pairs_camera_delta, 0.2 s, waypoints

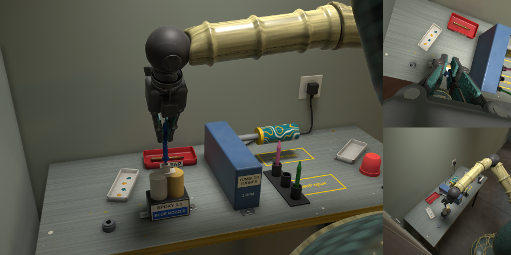R -65 5 886, -9 65 75, 97 -11 22, 10. Camera 613, -1 -90 -43

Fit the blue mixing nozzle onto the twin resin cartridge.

position x=+1 y=+4 z=+0 grip=-3
